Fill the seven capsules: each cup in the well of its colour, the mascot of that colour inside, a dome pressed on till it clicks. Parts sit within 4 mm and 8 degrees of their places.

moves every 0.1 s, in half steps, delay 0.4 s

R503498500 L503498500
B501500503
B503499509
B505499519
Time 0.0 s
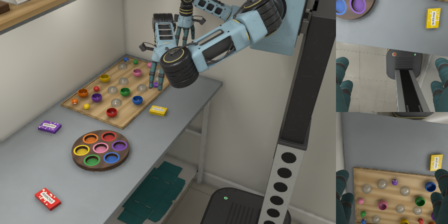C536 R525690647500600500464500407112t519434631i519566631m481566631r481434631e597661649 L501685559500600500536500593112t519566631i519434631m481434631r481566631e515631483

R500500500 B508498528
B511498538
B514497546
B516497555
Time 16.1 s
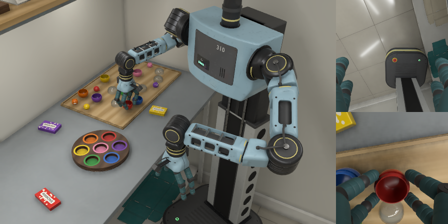C536 R460746605500600500439500421033t519476631i519525631m481525631r481475631e522683651 L513727465500600500436500577112t519566631i519434631m481434631r481566631e586673441

R468498396500536500500i500494498r500507498
R465498384500538500500i500493498m500493498r500508498
R462498377500536500500i500493499m500493499
R462496374499536502500
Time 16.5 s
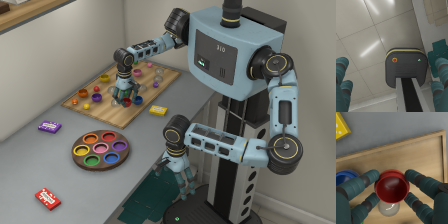C536 R459743600500600500431500428032t519476631i519525631m481525631r481475631e518686649 L513727465500600500436500577112t519566631i519434631m481434631r481566631e586673441

R460496373499536502500
R464492376497536500500e426542398
R467486385497536500500e422522410
R473482404497536500500e428506432
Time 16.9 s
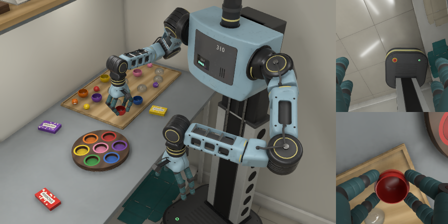C536 R453743581500600501416501445032t519476630i519524630m481524630r481475631e501697636 L513727465500600500436500577112t519566631i519434631m481434631r481566631e586673441

R478484428499536502500e439494451
R488488452497532500500e458492470
R494492474
hold
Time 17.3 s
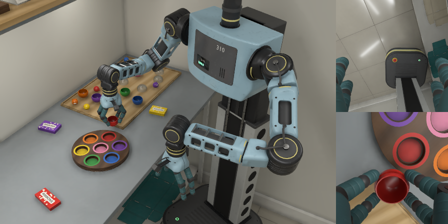C536 R448742564500600501408501460032t519476630i519524631m481524631r481475631e492702624 L513727465500600500436500577112t519566631i519434631m481434631r481566631e586673441

hold
hold
hold
R503520500
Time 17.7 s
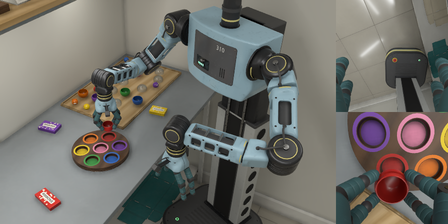C536 R445740555500600501403500477032t519476630i519524631m481524631r481475631e484701618 L513727465500600500436500577112t519566631i519434631m481434631r481566631e586673440

R503538500
R504554501
R504556501
R504548501
R503536500
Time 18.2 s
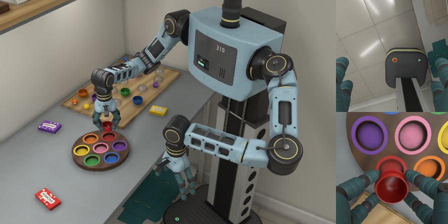C536 R445740554500600500402500478032t519476630i519524631m481524631r481475631e484701618 L513727465500600500436500577112t519566631i519434631m481434631r481566631e586673441

R502522501
hold
hold
hold
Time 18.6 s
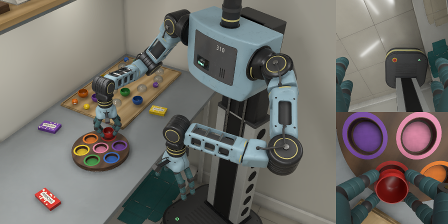C536 R445749554500600500402500478032t519476630i519524631m481524631r481475631e486702618 L513727465500600500436500577112t519566631i519434631m481434631r481566631e586673441

hold
Rt500502500i500496499m500497499r500504499
Rt500499500i500499500m500499500r500499500
Rt500498500i500502500m500502500r500498500
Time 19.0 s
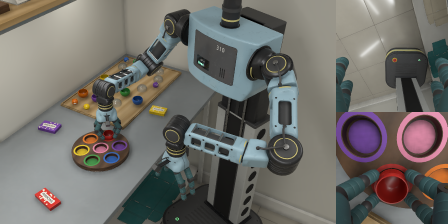C536 R445752554500600500402500478032t519476630i519524631m481524631r481475631e487702618 L513727465500600500436500577112t519566631i519434631m481434631r481566631e586673440

Rt500496500i500504500m500504500r500496500
Rt500494500i500507500m500507500r500494500
Rt500494500i500507500m500507500r500494500
Ri500504500m500505500r500497500
Rm500502500
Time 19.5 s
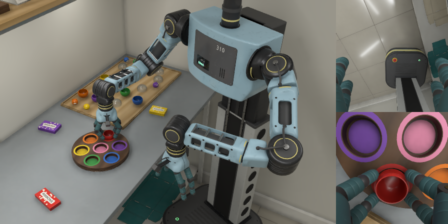C536 R445751554500600500402500478035t519474631i519526631m481525631r481473631e487702618 L513727465500600500436500577112t519566631i519434631m481434631r481566631e586673440

R502490501
R502474501
R500466507
R495468521
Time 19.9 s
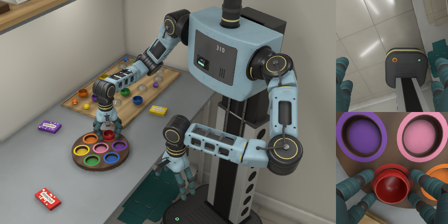C536 R445752554500600500402500478048t519468631i519532631m481532631r481468631e487702618 L513727465500600500436500577112t519566631i519434631m481434631r481566631e586673440

R487478545
R477488570
R467494597
R461496620
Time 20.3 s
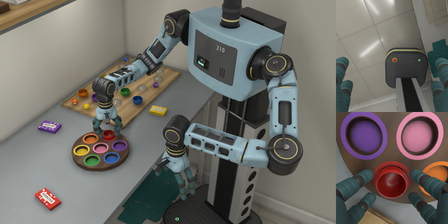C536 R445748555500600500402500478048t519468631i519532631m481532631r481468631e486701619 L513727465500600500436500577112t519566631i519434631m481434631r481566631e586673441

R456498638
R454498644
R451498647
R451498647
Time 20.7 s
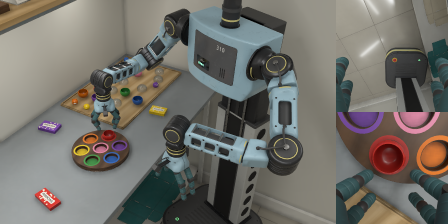C536 R440746567500600499402500478048t519468631i519532631m481532631r481468631e488697628 L513727465500600500436500577112t519566631i519434631m481434631r481566631e586673441

R451498647
R451498647
R455498642
R459498633
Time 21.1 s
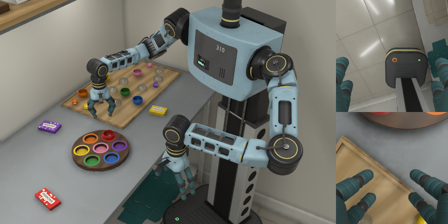C536 R433746590501600499402500478048t519468631i519532631m481532631r481468631e492691639 L513727465500600500436500577112t519566631i519434631m481434631r481566631e586673441

R465498610
R474498585
R484500557
hold
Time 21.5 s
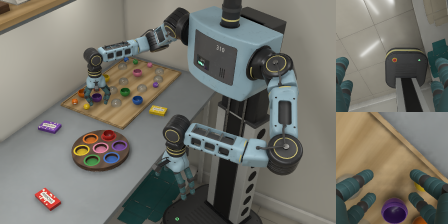C536 R426746609501600499402500478048t519468631i519532631m481532631r481468631e494687643 L513727465500600500436500577112t519566631i519434631m481434631r481566631e586673440

hold
hold
hold
hold
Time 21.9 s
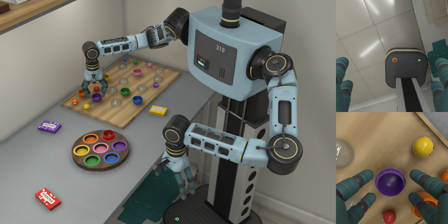C536 R421746622501600499402500478048t519468631i519532631m481532631r481468631e494685645 L513727465500600500436500577112t519566631i519434631m481434631r481566631e586673441

R504512501502500501500
R507524500
R507532500
R507528500
R503518500
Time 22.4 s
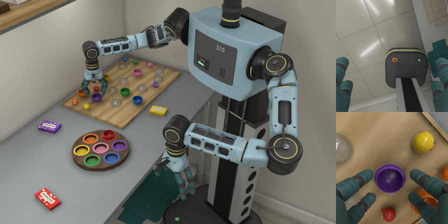C536 R421747623500600500402500478048t519468631i519532631m481532631r481468631e494685645 L513727465500600500436500577112t519566631i519434631m481434631r481566631e586673441

R503508500
hold
R503500500
hold
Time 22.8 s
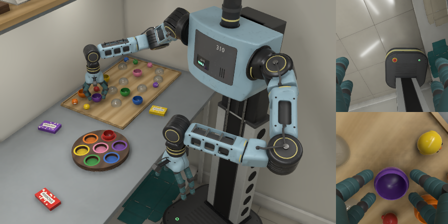C536 R421751624500600500402500478048t519468631i519532631m481532631r481468631e495686645 L513727465500600500436500577112t519566631i519434631m481434631r481566631e586673441

hold
Rt500511500i500489500m500489500r500511500
Rt500503500i500495500m500495500r500504500
Rt500503500r500503500
Rt500505500m500495500
Rt500504500
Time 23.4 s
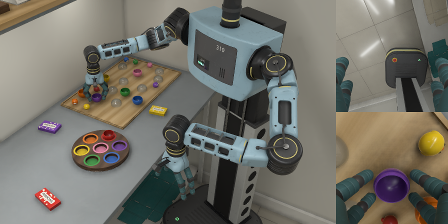C536 R421752624500600500402500478047t519468631i519532631m481532631r481468631e495686644 L513727465500600500436500577112t519566631i519434631m481434631r481566631e586673441

Rt500504500
Rt499501499i500495499m500496499r500504499
Rt499504499i500490498m500492498r500509499
R503490500i500491498
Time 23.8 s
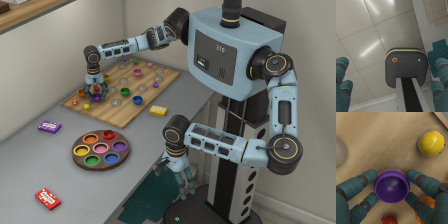C536 R421752624500600500402500478036t519475631i519527631m481525631r481473631e495686644 L513727465500600500436500577112t519566631i519434631m481434631r481566631e586673441

R503478500t500505499i500493499m500492498r500507499
R503462500
R503450500500502500500
R505450493
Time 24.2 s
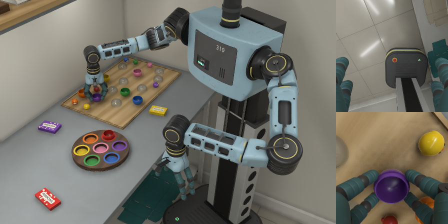C536 R421752624500600500402500478033t518475631i519524631m481524631r481475631e495686644 L513727465500600500436500577112t519566631i519434631m481434631r481566631e586673441

R510460483
R518476461
R528486437
R541494411
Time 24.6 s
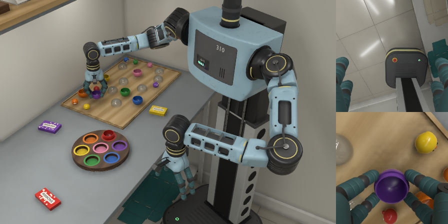C536 R422745623500600500402500478033t519475631i519524631m481524631r481475631e495685646 L513727465500600500436500577112t519566631i519434631m481434631r481566631e586673441

R549496390
R556498378
R557500371
R560500368
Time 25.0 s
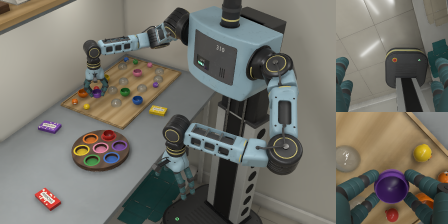C536 R424743617500600500402500479033t519475631i519524631m481524631r481475631e495685646 L513727465500600500436500577112t519566631i519434631m481434631r481566631e586673441

R558500367
R559498365
R559498365
R559498365
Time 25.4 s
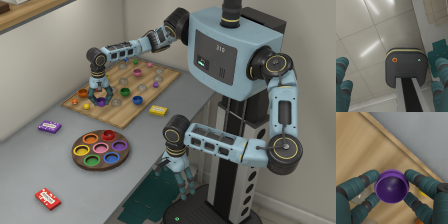C536 R432743599500600501402500479033t519475631i519524631m481524631r481475631e495688643 L513727465500600500436500577112t519566631i519434631m481434631r481566631e586673441

R558498367
R558498367
R559498365
R557498371
